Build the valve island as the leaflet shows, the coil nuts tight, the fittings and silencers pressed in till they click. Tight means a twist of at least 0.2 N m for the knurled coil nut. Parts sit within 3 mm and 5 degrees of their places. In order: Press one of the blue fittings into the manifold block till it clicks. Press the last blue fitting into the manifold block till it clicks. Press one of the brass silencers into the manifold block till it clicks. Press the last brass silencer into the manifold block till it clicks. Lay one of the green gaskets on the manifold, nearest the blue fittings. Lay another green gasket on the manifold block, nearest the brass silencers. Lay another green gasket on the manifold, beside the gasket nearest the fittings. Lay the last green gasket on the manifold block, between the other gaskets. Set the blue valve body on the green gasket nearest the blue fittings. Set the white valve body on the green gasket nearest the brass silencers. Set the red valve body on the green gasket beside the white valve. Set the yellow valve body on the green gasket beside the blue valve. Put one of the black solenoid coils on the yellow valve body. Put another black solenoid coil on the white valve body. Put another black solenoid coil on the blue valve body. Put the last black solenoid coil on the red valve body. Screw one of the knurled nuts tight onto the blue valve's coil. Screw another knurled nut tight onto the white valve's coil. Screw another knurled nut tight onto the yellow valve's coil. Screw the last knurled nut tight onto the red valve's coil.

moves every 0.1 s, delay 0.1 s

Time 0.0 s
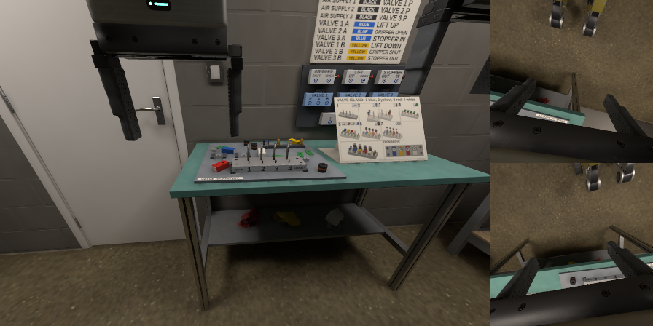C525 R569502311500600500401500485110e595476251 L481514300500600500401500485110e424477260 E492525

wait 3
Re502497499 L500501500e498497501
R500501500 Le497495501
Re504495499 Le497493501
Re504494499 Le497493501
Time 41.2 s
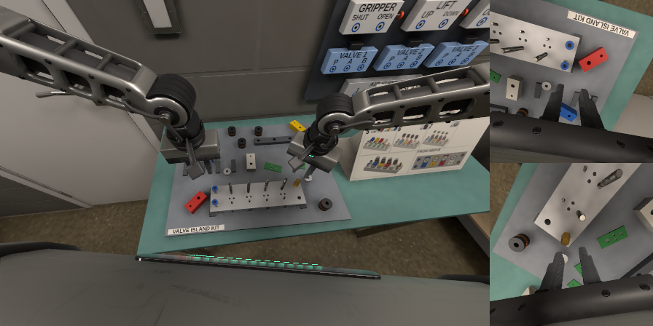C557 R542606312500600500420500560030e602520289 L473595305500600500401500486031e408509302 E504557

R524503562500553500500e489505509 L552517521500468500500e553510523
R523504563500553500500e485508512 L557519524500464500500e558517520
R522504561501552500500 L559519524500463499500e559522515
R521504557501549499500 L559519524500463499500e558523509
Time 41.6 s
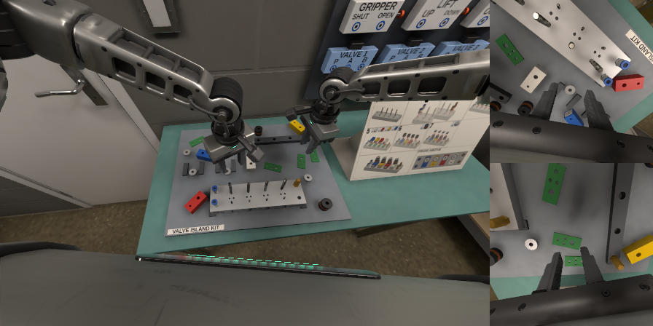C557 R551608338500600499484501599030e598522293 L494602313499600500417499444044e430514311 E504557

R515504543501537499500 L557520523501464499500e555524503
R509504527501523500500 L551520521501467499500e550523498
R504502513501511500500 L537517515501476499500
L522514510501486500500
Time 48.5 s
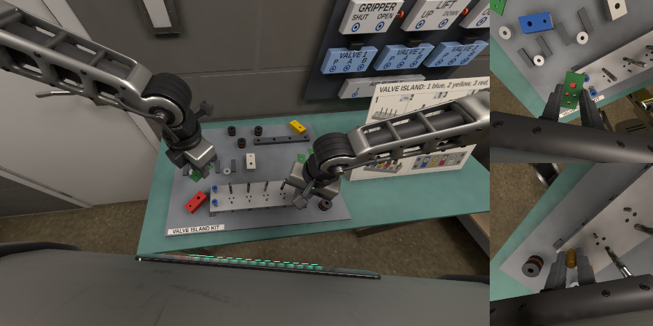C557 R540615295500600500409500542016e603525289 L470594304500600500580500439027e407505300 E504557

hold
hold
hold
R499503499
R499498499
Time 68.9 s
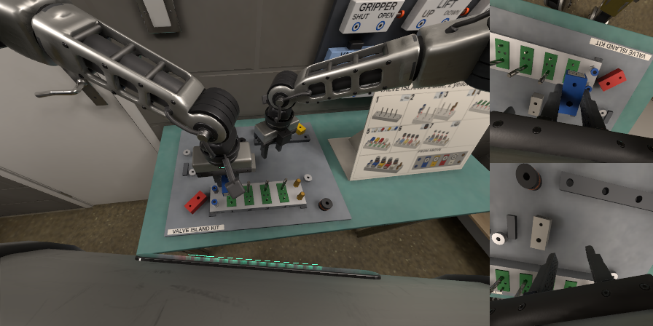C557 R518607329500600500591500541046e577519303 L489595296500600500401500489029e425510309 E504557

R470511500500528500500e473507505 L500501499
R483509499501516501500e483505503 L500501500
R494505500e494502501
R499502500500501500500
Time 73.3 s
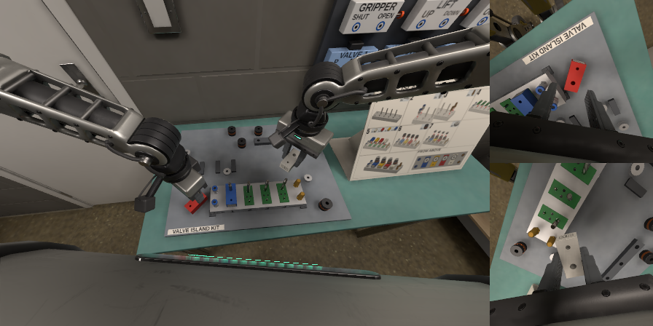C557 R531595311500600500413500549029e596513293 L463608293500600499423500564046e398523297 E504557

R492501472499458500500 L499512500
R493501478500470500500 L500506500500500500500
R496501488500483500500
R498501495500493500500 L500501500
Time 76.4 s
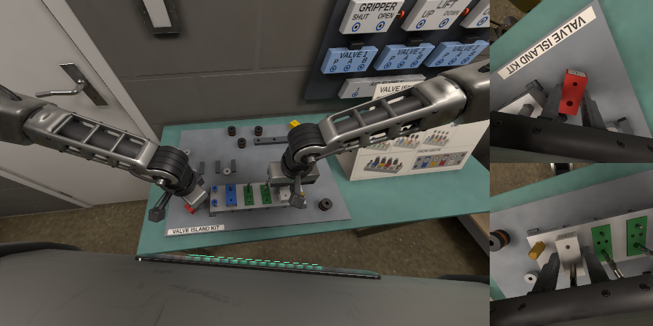C557 R528614299500600500400500492039e591524297 L463622293500600500423500563029e398534297 E504557

R500484501 L500499500
R501471501500501500500 L500496500
R502462503500504500500 L500491500
R505469511500512500500e508480492 L501480499
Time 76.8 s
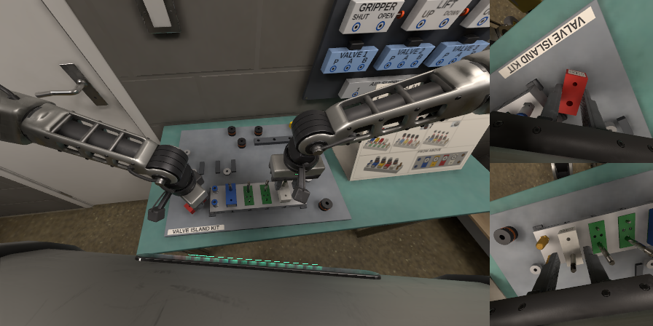C557 R529602300500600500400500494039e594517295 L462620293500600500422500563029e398533297 E504557

R507483521500522500507e507488494 L502468500500499500500
R511493531500532500500e505498496 L508459501499496500500
R514499537499540500500e505502497 L517457502499493500500
R516504539497543501500e504505498 L530462503500488500500
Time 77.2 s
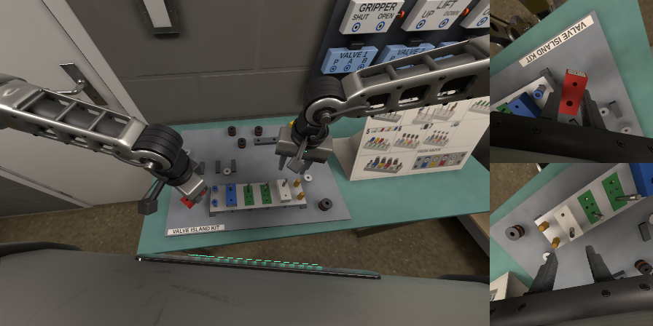C557 R532598310500600500405500531046e596515293 L465606293500600500420500560029e397527297 E504557

R515507540494544504500 L540469504500484500500
R513508539491544510500 L545481505500482500500
R511509539489544516500 L548492505500480500500e550499523
R510510541491544520500 L550499505500479500500e552501520
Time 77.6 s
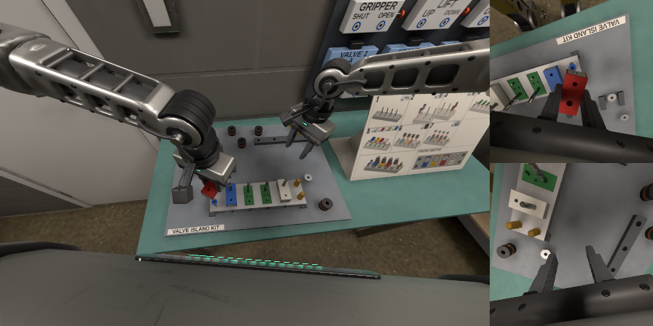C557 R539600330482598491453500588046e600521291 L485594295499600500406499535029e417520308 E504557

R509509543494544522500 L549501505500479499500
R510508544498544520500 L548501505500480499500
R512509545501544517500 L546501504500481499500
R514509547503544511500e503507497 L538502503500484499500
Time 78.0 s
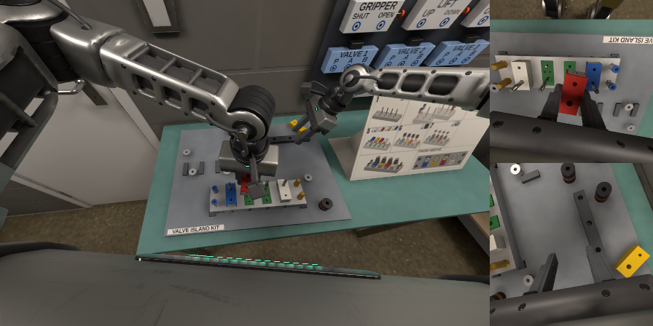C557 R543604349453588508518501598046e605531287 L506595297499600499400499505029e438523313 E504557

R517510546502543504500 L529502503501488499500
R516509544502541501500 L517501503501492499500
R515510539502538500500 L508501502
R511509528501527499500 L502501501500499500500
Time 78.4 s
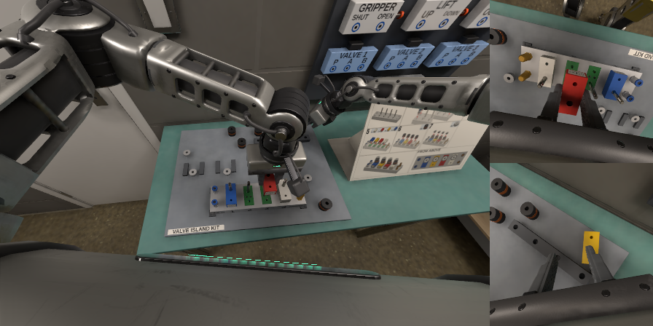C557 R551610368463585537573501569046e601530290 L515596298500600500400500492029e446525314 E504557

R506507517501516499500 L500501500
R502505508501507499500
R500502502
R500501500500500500500
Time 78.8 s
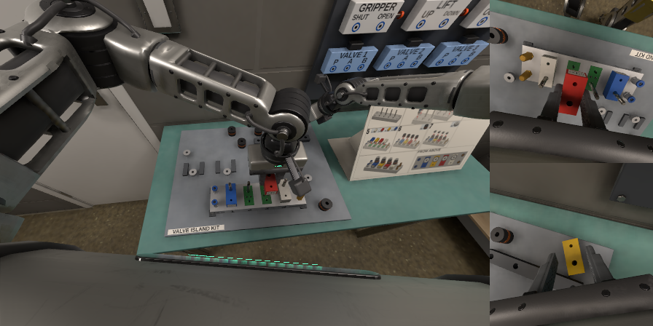C557 R553612373470585543582500557046e598530293 L515596298500600500400500491029e447525314 E504557

L500500500
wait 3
R499501500 L500501500
R499504500 L500503500
R500510500 L500505500
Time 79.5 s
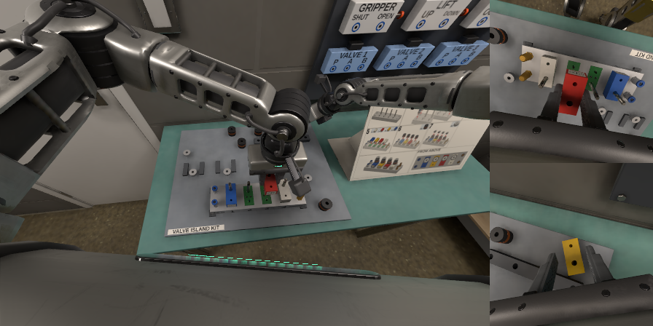C557 R553612373470585543582500557046e598531293 L515597298500600500400500491029e447525314 E504557

R500514500 L500506500
R499516500 L500509500
R499515500 L500512500
R500511500 L500518500
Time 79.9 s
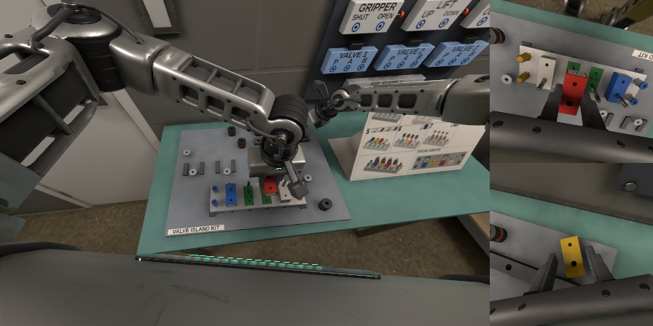C557 R553618373470585542582500557046e596534293 L515599298500600500400500491029e447527314 E504557

R500506500 L500522500
L500523500
R500501500500500500460 L500521500
R500500499500500500460 L500516500
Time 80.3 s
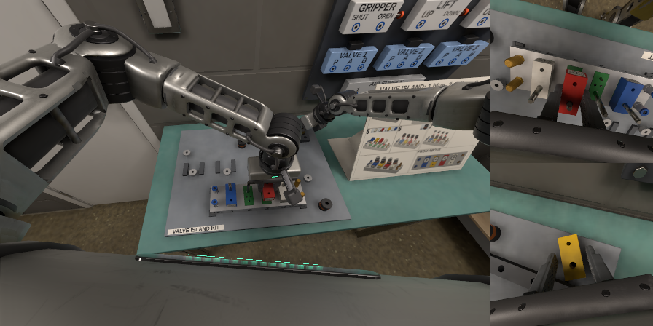C557 R553621373470585543582500557046e596536294 L515608298500600500400500491029e448532313 E504557

R500500500500500500469 L500511500
L500507500
R500500500 L500505500
L500503500
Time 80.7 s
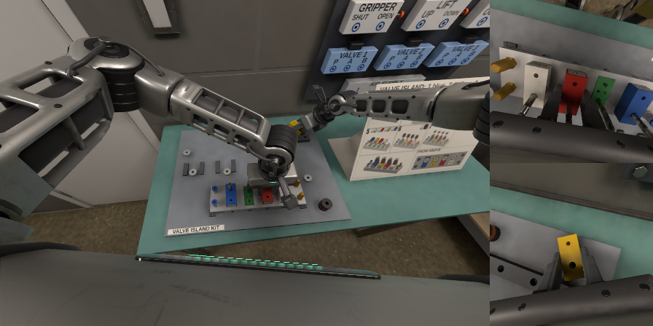C557 R553621373470585543582500557029e596536294 L515614298500600500400500491029e449535313 E504557

hold
hold
L500501500500500500510
hold
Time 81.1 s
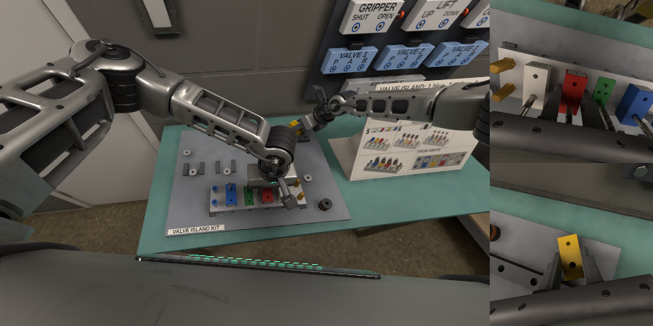C557 R553621373470585543582500557029e596536294 L515615298500600500400500492039e449536313 E504557

hold
hold
L500496500
L500490500
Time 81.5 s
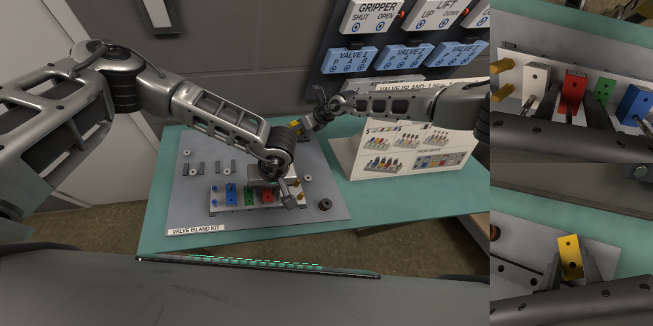C557 R553621373470585543582500557029e596536294 L515614298500600500400500492039e449535313 E504557

L500478500
L500464500500499500500
L498463506500497500500
L494475514500494500500
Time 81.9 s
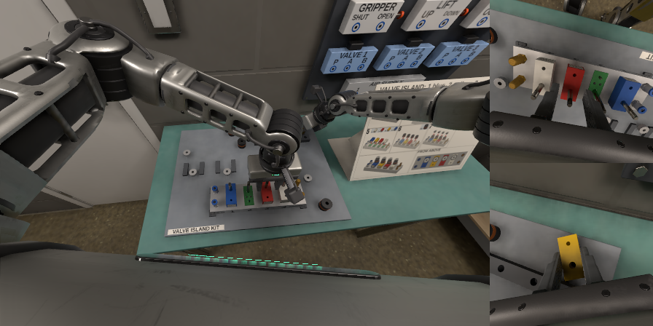C557 R553621373470585543582500557029e596536294 L515601299500600500401500490039e446528314 E504557

R500496500 L488487527500488500509
R500489500 L482496542500482500500
R498473498500498500500 L479502551499478500500
R495455494500494500500 L477507555500476500500
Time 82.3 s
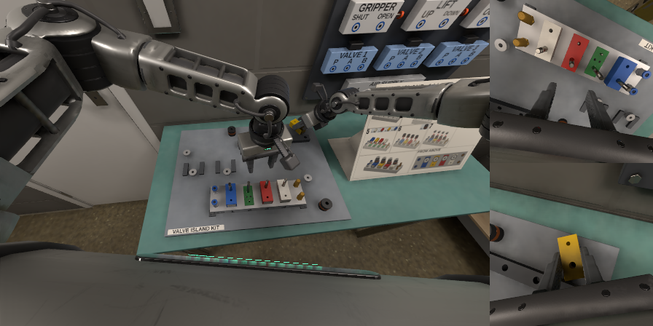C557 R552615372469585542581500558029e597532293 L508598315500600500406500465048e438527313 E504557

R487446484500484500500e516471489 L476510557500475500500e490503500
R476449469500470500500 L476513557500474500500e492506499
R466464456500457500500 L476513558501475500500
R461481449500449500500 L476514558501475500500
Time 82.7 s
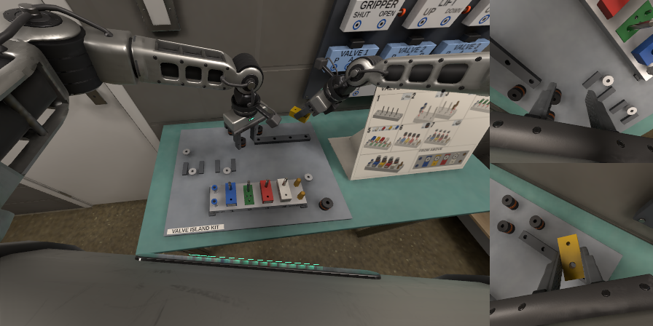C557 R543594360456585527551499586029e604523288 L498603341500600499426500432048e434529313 E504557

R460495444499446500500 L477515556500476500500
R460500443499446501500 L479515552500477500500
R462501443499446501500e481506515 L483514541501482501500
R463501442499445501500 L489513526501488501500
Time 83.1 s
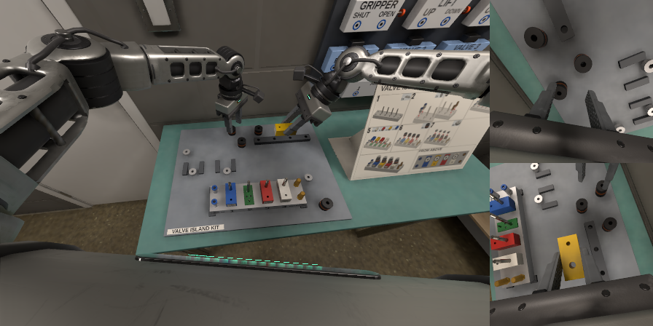C557 R528593339449586492484500599029e603527289 L489608361500600499451499413048e438533313 E504557

R464501443499445501500 L495510514501494500500
R466501445499446500500 L499506505
R468500447500447500500 L501502501
R470501448500448500500e451501520
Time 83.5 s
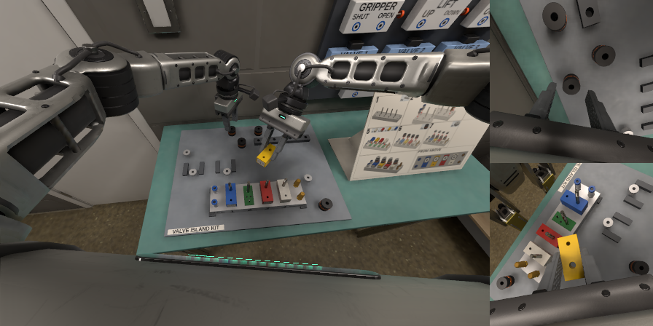C557 R513594314471585457417500555029e589529298 L487612366500600499458499409048e443537313 E504557

R474501456499454500500e452499516
R480501467500465500500
R488501480500478500500
R495500491500490500500
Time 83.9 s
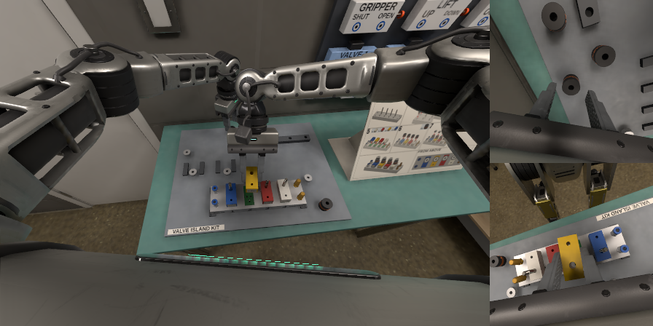C557 R503594297502585448400500496029e570530305 L487613366500600500457500410048e443538313 E504557

hold
hold
R499500500
hold
hold
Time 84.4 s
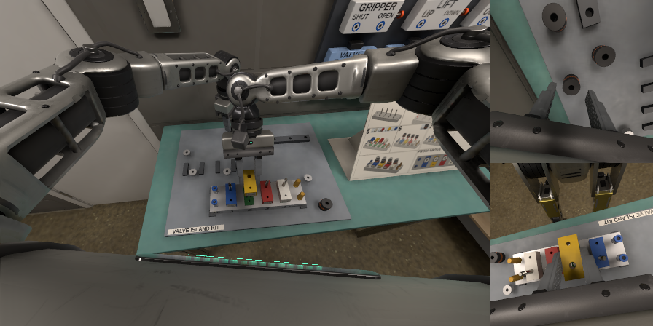C557 R502595296505585448400501491029e567530305 L487613366500600500457500410048e443537313 E504557

hold
R500501500 L500502500
R501503500 L500504500
R501505500 L499509500
R500506501 L499514501
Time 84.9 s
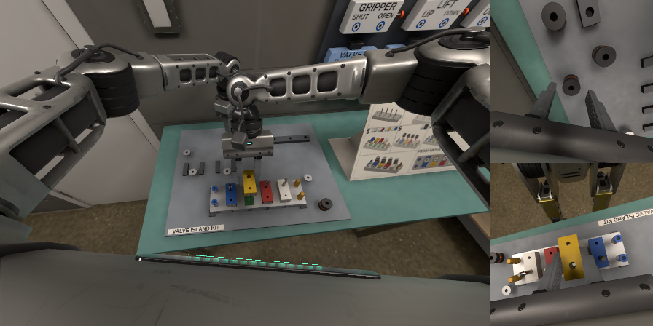C557 R502595296505585448400500491029e567530305 L487613366500600500457500410048e443538313 E504557

R500509500 L499517500
R500512500 L500516500
R500518500 L500512500
R500522500 L500506500
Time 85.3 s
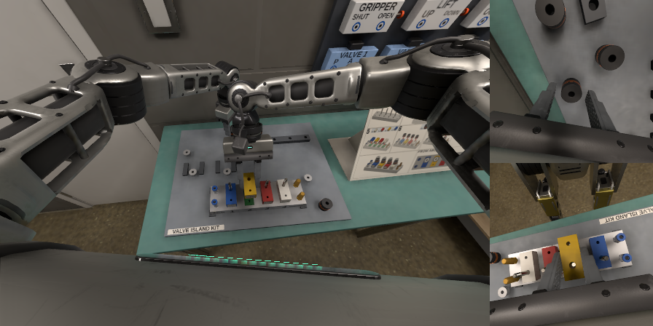C557 R502600296505585448400501491029e566534305 L487621366500600499457499410048e446543312 E504557

R500523500500500501500
R500521500 L500500500500500500460
R500516500 L500500500500499500460
R500511500 L500500500500500500460
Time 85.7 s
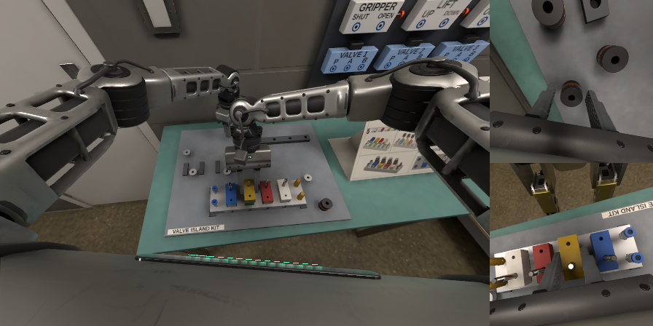C557 R502610296504585448400500491029e565539305 L486621366500600500458500409032e446543312 E504557

R500508500 L500500500500500500490
R500505500 L500500500500500500490
R500502500 L500500500500500500490
R500501500
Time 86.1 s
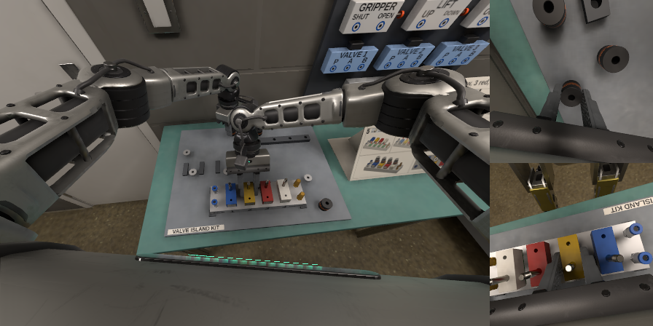C557 R502613296504585448400500491029e565541304 L486621366500600500458500409030e446543312 E504557

hold
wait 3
R500501500500500500510
hold
hold
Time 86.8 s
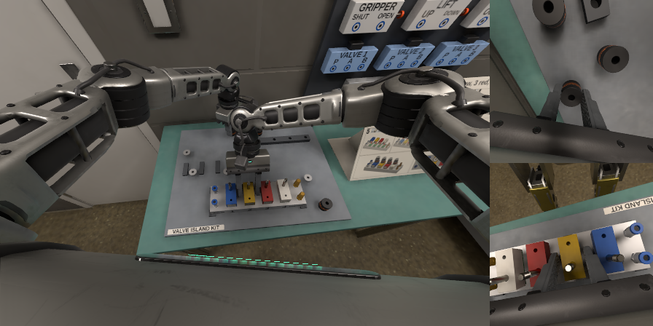C557 R502613296504585448400500491039e564541304 L486621366500600500458500409030e446543312 E504557

hold
R500496500
R500490500
R500478500e504484502
R500464500
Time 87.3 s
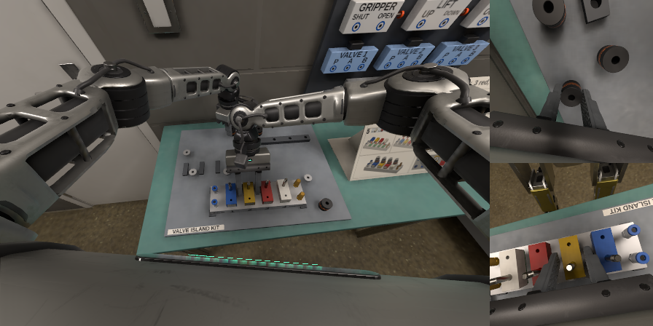C557 R502608296504585448400500491039e565538305 L486622366500600500458500409030e446543312 E504557

R503463500
R507474499500499500500
R517486497499495500509 L500498500
R531495496499492500500 L500493500
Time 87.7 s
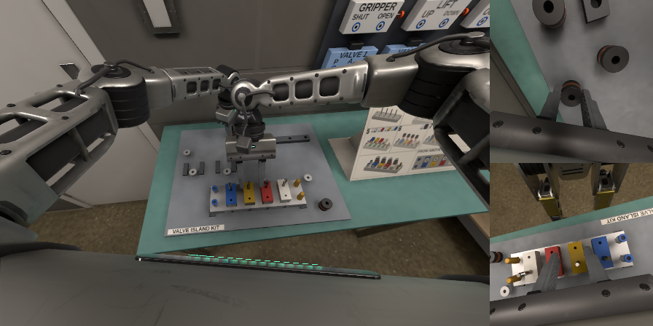C557 R505597296505586448401500490039e568531305 L486622366500600500458500409030e446543312 E504557

R543500495503489500500 L501483495500502500500
R550502495510487502500 L504471487500506500500
R550503497518487505500 L507464474500512500500
R547505499525488507500e554481472 L510463460500518500500
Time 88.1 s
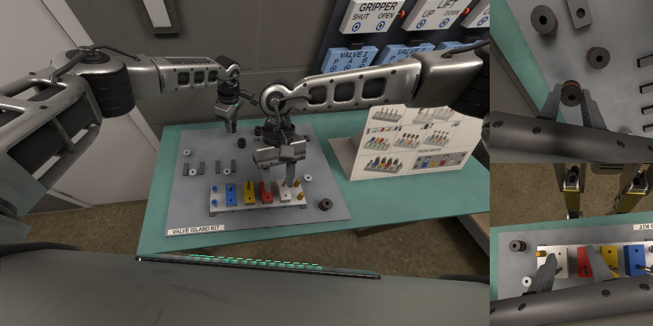C557 R524597294511591459404499473048e582528301 L488612362500600500452500412030e441538312 E504557

R545507500526488509500e557486463 L511465449500522500500
R546512498523488510500e559497452 L513466441499526500500
R547517496517487508500e553504447 L515471437499529500500
R545520494509487504500 L516482435499530501500
